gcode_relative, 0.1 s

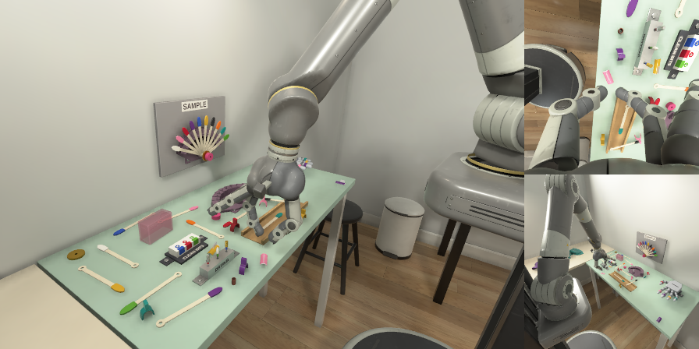R 400 371 79, 11 3 -99, 96 26 11, 13, tips 0 -19 176, 30 125 157, 0 17 178, -30 125 157. Camera 63 788 423, 61 -70 -37, -74 -67 6

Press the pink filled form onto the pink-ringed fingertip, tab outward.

G91 G1 X-0.3 Y1.4 Z-12.1 A0.0 B0.0 C0.0 S12.6
